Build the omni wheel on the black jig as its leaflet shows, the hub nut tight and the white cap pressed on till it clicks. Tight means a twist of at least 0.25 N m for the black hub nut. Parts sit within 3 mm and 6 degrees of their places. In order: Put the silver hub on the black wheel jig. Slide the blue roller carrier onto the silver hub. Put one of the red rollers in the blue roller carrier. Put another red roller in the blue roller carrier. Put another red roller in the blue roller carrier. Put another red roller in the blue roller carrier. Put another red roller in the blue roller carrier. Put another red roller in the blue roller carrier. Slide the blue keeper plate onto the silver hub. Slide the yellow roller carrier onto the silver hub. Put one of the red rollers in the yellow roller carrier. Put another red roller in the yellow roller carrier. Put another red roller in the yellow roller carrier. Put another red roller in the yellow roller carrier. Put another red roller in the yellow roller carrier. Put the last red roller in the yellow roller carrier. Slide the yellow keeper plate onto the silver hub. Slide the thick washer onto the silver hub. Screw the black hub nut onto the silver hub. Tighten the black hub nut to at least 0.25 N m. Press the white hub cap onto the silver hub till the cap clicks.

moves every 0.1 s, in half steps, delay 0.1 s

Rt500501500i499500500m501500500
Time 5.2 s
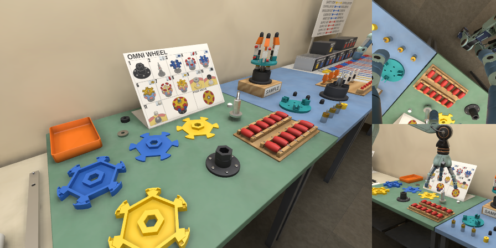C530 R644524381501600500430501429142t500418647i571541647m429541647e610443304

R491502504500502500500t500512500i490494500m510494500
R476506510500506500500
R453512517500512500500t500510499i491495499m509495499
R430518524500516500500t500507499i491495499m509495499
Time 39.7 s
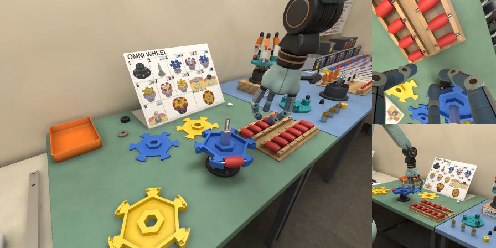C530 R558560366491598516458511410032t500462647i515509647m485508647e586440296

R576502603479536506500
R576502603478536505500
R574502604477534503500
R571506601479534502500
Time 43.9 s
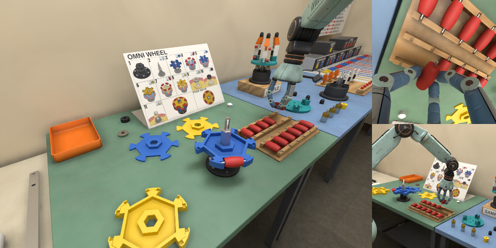C530 R586568405487599490420483442021t500470648i510506647m489506647e592463339

R470390473504500494500
R444410452504500490500
R422446430507500486500
R407474419510500483500
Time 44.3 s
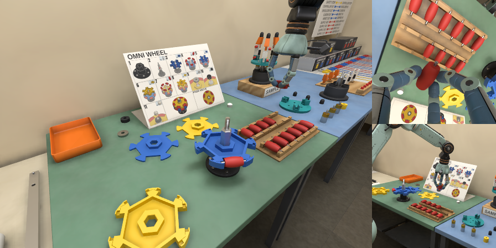C530 R578546398492599494419490442021t500470648i510506647m489506647e589452324

R402492413510500483500
R402498413510500483500
R403500414510500483500
R403500416510500483500
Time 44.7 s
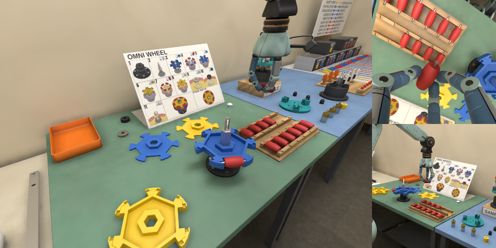C530 R554545377507600504419508442021t500470648i510506647m489506647e581443304

R403502414510500483500
R402502413510500483500
R403502414510500483500
R402500413510500483500
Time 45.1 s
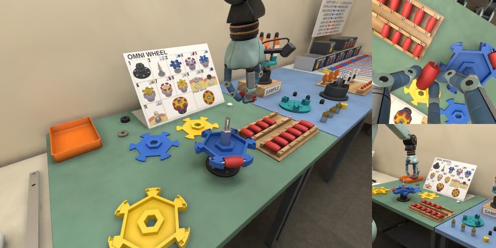C530 R536545361519597512421522443021t500470648i510506647m489506647e578442299

R402502413510500483500
R403506416510502483500
R410528422509502485500
R425554433508500488500
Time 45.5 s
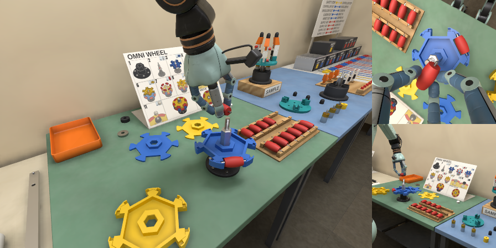C530 R515546343531593521425538446021t500470648i510506647m489506647e567445297

R458580461503500492500
R486594486
R500578500
R503550501
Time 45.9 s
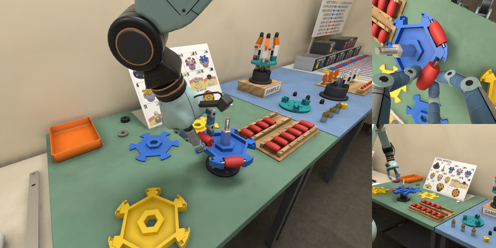C530 R507563335536590523427543447021t500470648i510506647m489506648e552454299

R500526500
R500508500
hold
hold
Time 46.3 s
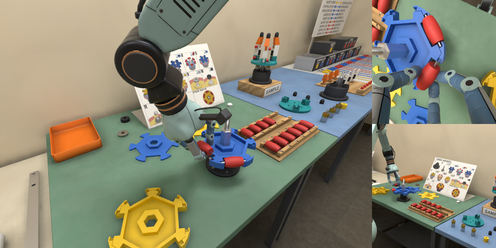C530 R507567336536590523426543447021t500470648i510506647m489506648e549456300

R503502501503496503500
R504506500507494506500
R504508500
R502512499503498501500
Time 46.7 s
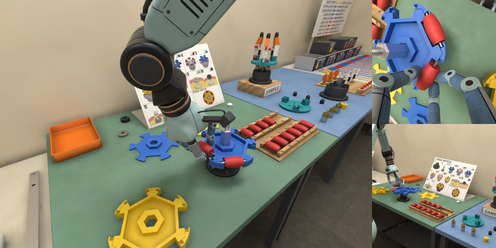C530 R508568336533591526427542447021t500470648i510506647m489506648e550455299

R498514501
R500514500500500500500
R500512500
R500510500
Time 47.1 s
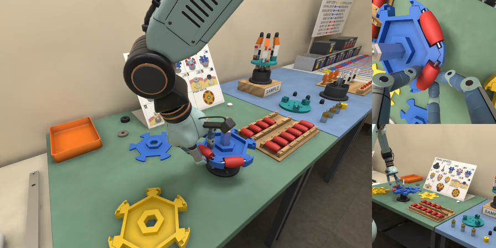C530 R508571336533591527427542446021t500470648i510506647m489506648e549456299

R500506500
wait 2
Rt500497500i502501500m498501500
Rt500498499
Rt500498499
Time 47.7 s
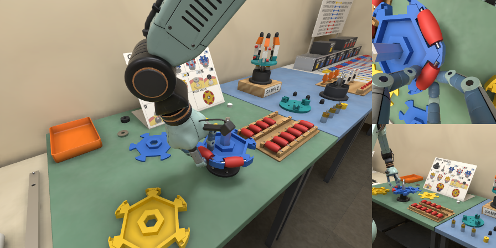C530 R508572336532591527427542446023t500468648i511507647m489507647e549457300

Rt500498499i502501500m498501500
Rt500496500i502501500m498501500
Rt500495500
Rt500494500
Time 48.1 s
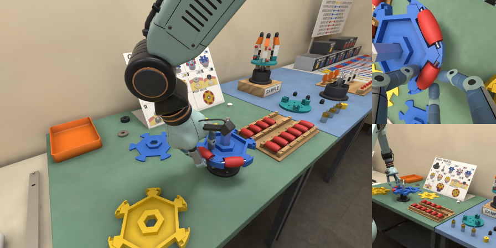C530 R508572336532591527427542446028t500465647i513508647m486508647e549457300

Rt500495500
hold
hold
hold
R494492496
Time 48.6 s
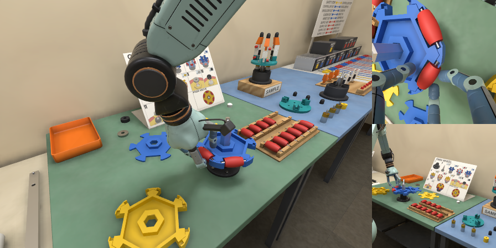C530 R508572336532591527427542446033t500459647i513509647m486508648e549457300

R488478492
R489456494t500501500
R495442504498500501500t500502500i501500500
R511452543496500506500m499500500
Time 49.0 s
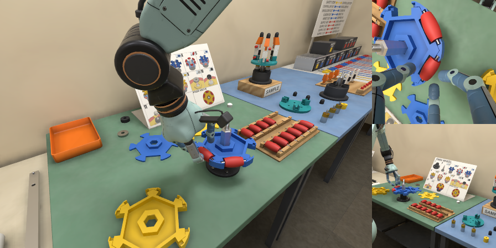C530 R506565335532591527427542446033t500460647i513508647m486508648e550455298

R522470586491500510500t500502500i501500500
R530486611490500513500
R533494618489500515500t500501499
R534498616489500515500
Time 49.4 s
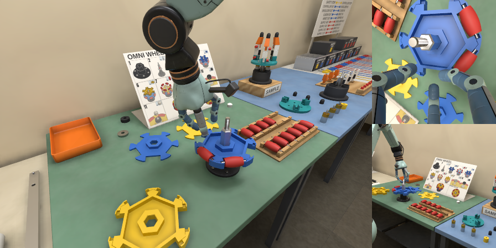C530 R511560353525595521424533444032t500462647i514508647m485508648e557452303

R540500620491500515500
R550500613491500515500
R564500604489500515500
R581500592488502518500
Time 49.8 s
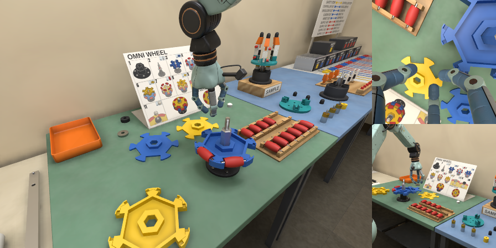C530 R520560378515598512421519442032t500462646i514508647m485508648e562455313

R593500579488502518500
R603500562490500517500
R613498549489500515500
R617498532488500513500
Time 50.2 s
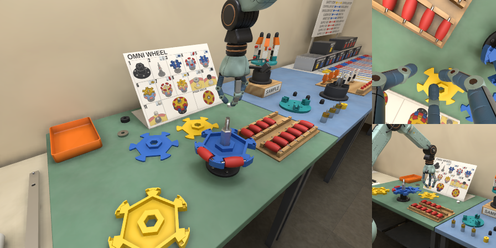C530 R541560393501600503419503441032t500462646i514508647m485508648e571455322

R619500523488500513500
R620502520491500515500
R615506518490500513500
R595528515491500510500
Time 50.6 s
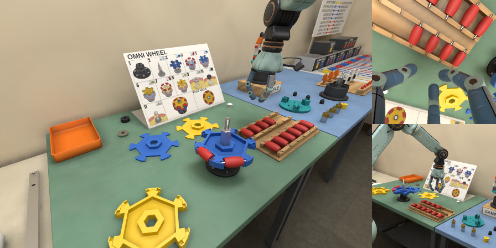C530 R570560399489599493420487442032t500462646i514508647m485508648e585455328

R572550512494500507500
R539554506497500503500
R513540501
R502522499
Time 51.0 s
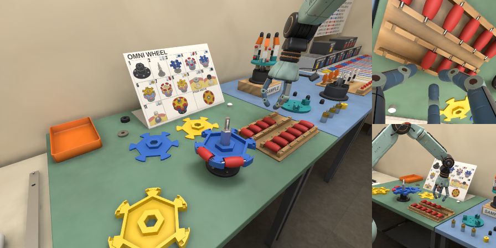C530 R580569400485598490420482442032t500462646i514508647m485508648e589459334

hold
hold
hold
R497518499
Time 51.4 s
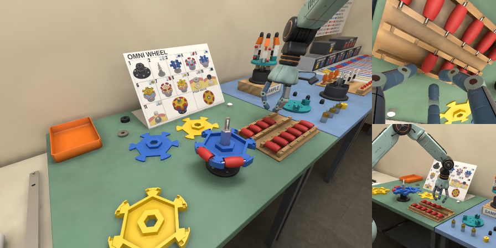C530 R580571400486598490420483442032t500462646i514508647m485508648e589460335

R494538496
R491548495
R491550495
R494542496
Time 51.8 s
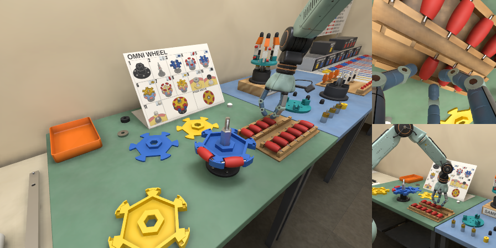C530 R578579399486598490420483442032t500462646i514508647m485508648e588462338

R497532497
R497518497
hold
R500500500499500498500m499501500
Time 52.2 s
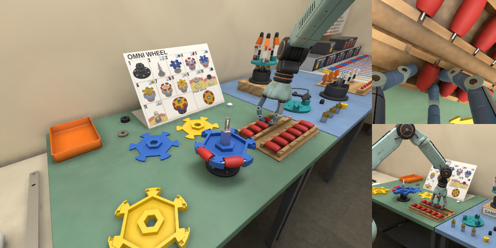C530 R577585399486598490420483442032t500462646i514508647m485508647e587465340

hold
hold
Rt500503501i498499500m501500499
Rt500502501m502499500
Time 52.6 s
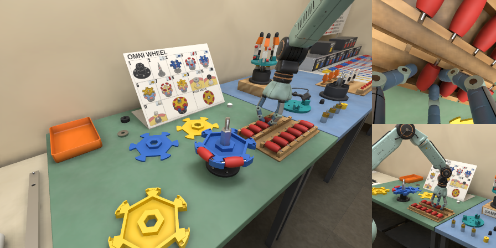C530 R577585399487599490420483442032t500462646i514508647m485509647e587465341

hold
Rt500502501i498499500
Rm502499500
Rt500503500m502499500
Rt500504500i498499500m502499500
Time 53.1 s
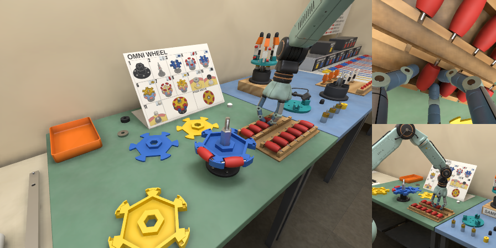C530 R577585399487599490420483442027t500465648i512507647m487508647e587465341

Rt500504500i498499500m502498500
Rt500504500
Rt500504500i498498499m502498499
Rt500505499i497497498m503498498
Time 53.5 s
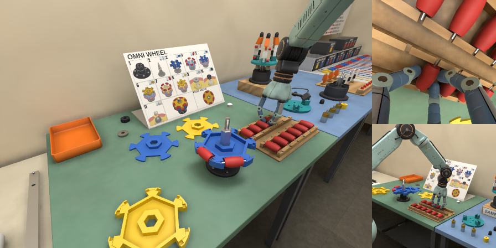C530 R577585399487599490420483442023t500469648i511507647m489507648e587465341

Rt500506498i497496498m503497498
R500496500t500507498
R500482500t500507498i498496499m503496498
R497464499
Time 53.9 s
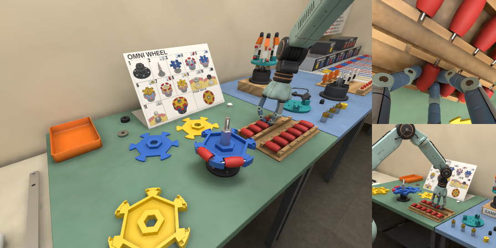C530 R577584399487599490420483442021t500470648i511507647m489507647e587465340

R480450489498508496500
R458446476496516491500
R427458458494528481500
R402472445494538474500
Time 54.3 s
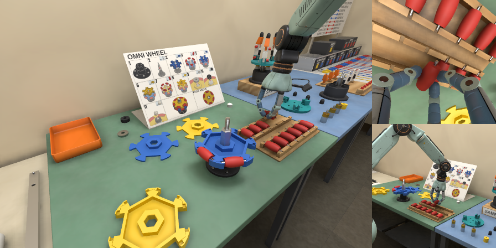C530 R573575396489599489416485447021t500470648i511507647m489507647e585460334

R389476439495544472500
R387476436494546470500
R390478437497544471500
R389480439499544470500
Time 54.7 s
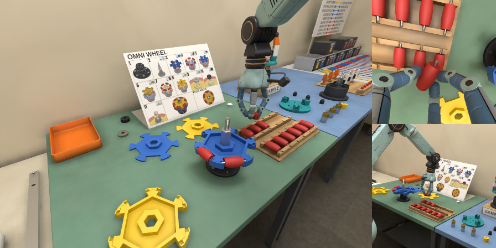C530 R551569383506599487403503476021t500470648i511507647m489507647e573457326

R391480439501544471500
R387478436503544471500
R390478437505544470500
R393482440507542469500
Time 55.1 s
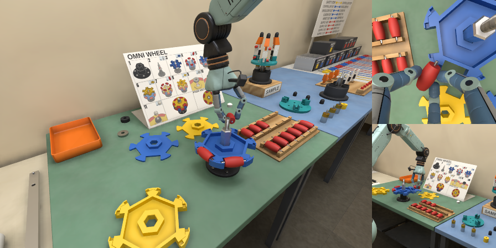C530 R527564370523596484403524508021t500470648i511507647m489507647e560460322

R407496447507536474500
R424510457507530480500
R458526476504518490500
R486534493
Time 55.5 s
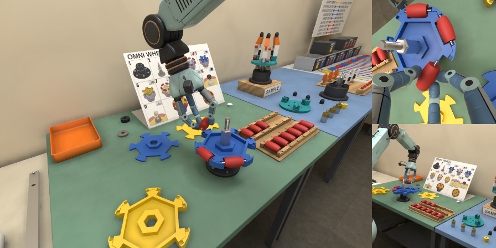C530 R506563357538591481417542537021t500470648i511507647m489507647e545472320

R500524500
R503508501498500501500
hold
R500500500
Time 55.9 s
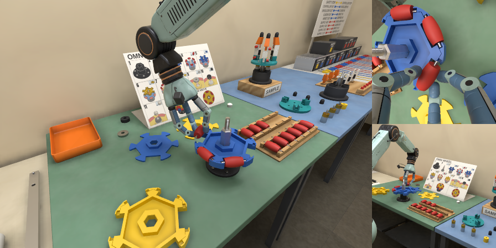C530 R506567357538591481418542538021t500470648i511507647m489507647e544473321

hold
R501504502
R503508503499502503500
R503512501
R500512500
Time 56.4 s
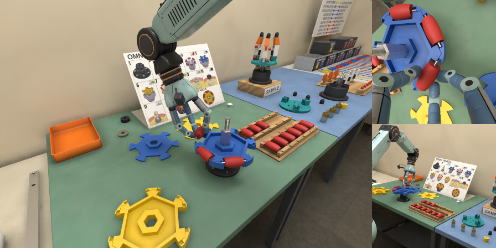C530 R506568357537591480418542538021t500470648i511507647m489507647e544473322

R500514500
R500514500
R500512500
R500510500
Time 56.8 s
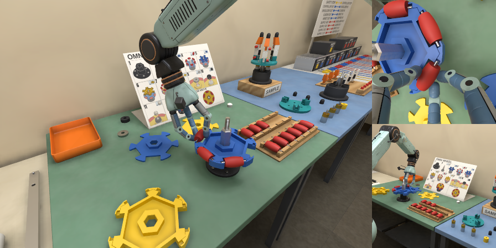C530 R506571357537591480417542538021t500470648i511507647m489507647e544474322

hold
hold
hold
Rt500498499i502501500m498501500
hold
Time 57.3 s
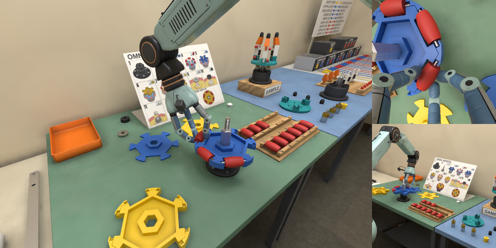C530 R506572357537591480417542538021t500470648i511507647m489507647e543475322

Rt500498499
Rt500497500i502501500m498501500
Rt500496500i502501500m498501500
Rt500496500
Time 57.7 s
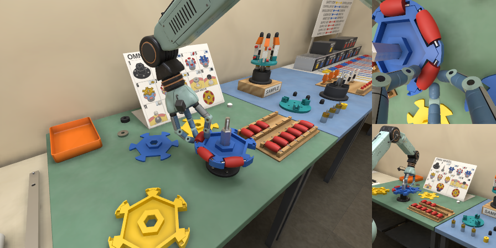C530 R506572357537591480417542538026t500467647i513508647m488508647e543475322

Rt500496500
Ri501500500m499500500
hold
hold
R493492503
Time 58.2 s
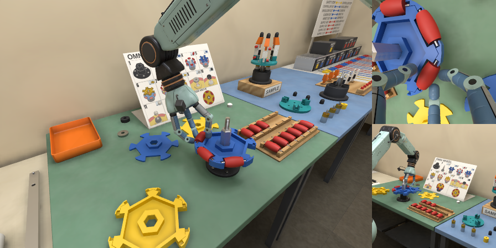C530 R506572357537591480417542538032t500462647i514508647m486509647e543475322

R488478507
R490456506t500501500
R499442507504506498500
R522452513516530498500
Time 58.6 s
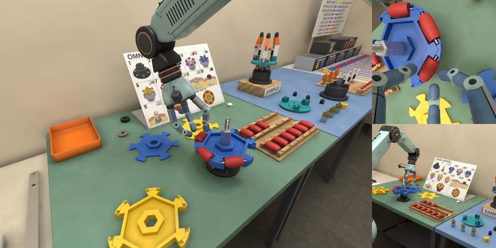C530 R504566358537591480418542539032t500462647i515508647m486509647e543474322

R548468522528554495500
R565484527537570496500
R570494530540576497500
R573498531540580497500
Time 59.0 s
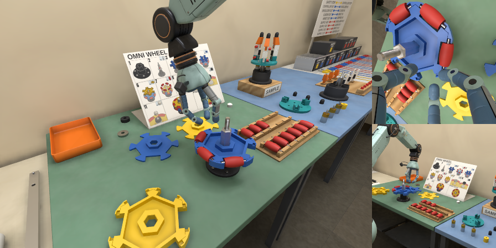C530 R515560364531594486443530577031t500463647i515508647m486509647e551465320

R571500532537580500500
R571500532536582503500
R571498532536582505500
R571498532535584505500
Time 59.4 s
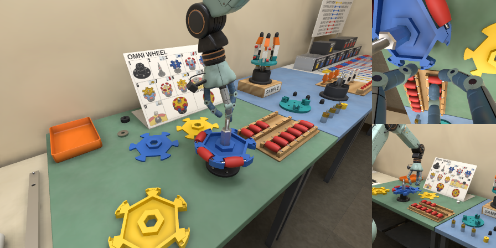C530 R530560371524597495499505600031t500463647i515508647m486509647e562456317

R571498532532584509500
R570500530530582509500
R568506529528578510500
R555528523522564511500
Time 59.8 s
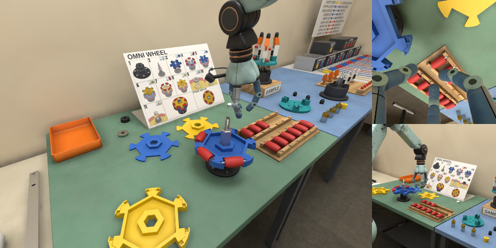C530 R546560378517598505558486580031t500463647i515508647m486509647e571450314

R540548518516548508500
R522552511509526505500
R508540503
R502524499502500499500
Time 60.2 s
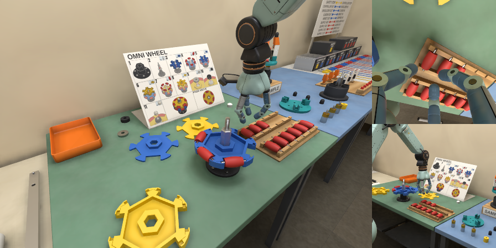C530 R553569381514599510580483558031t500463647i515508647m486509647e574451316

R499506498
R499500498500500500500
hold
hold
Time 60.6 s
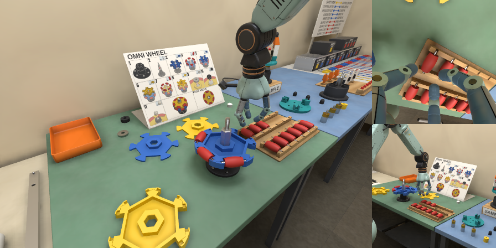C530 R553571381514598510580483558031t500463647i515508647m486509647e573451317

R503518501
R504536505
R507548506
R507550506
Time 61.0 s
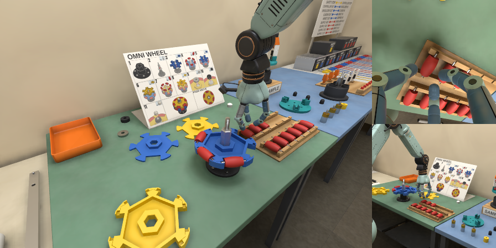C530 R553576382514598510580483558031t500463647i515508647m486509647e572453319

R506542504
R505530502
R503516501
hold
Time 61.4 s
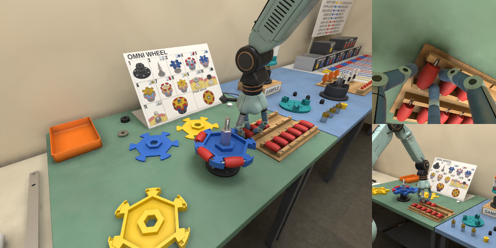C530 R555584383514599510580483558031t500463647i515508647m486509647e570457324

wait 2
Rt500502501i498499500m502499500
hold
Rt500503501
Rt500504500i498499500m502499500
